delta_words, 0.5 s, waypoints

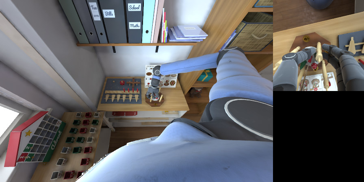R 168 859 552, 0 100 -1, -97 0 26, 19, tips 0 -22 177, 15 20 178, -15 20 178. Base. Head -23 53. Camera 980, 0 80 60, 100 0 0

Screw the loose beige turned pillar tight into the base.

R left 1 away 3 ccw 56 open 1t500500500i500499500m500499500 B500500500 E501500
